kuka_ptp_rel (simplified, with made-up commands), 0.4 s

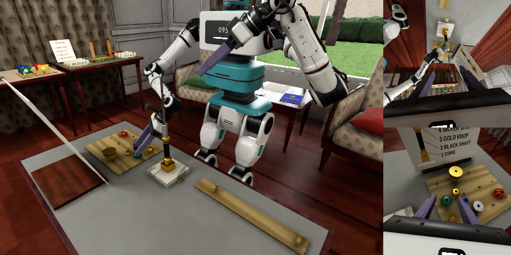R joints 47 23 -84 90 10 -89 -75, 530 -170 56, 56 -35 -75, -53 -85 0, 66. L joints 52 44 -14 116 95 -98 -13, 443 150 451, 25 -68 -69, 94 34 0, 80. Torso joints 362. Camera 966 573 604, -64 -60 -48, -68 73 -1

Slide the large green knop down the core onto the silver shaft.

R: PTP_REL {A1 -0.96, A2 -0.84, A3 -0.50, A4 -3.76, A5 -0.95, A6 3.12, A7 0.38}
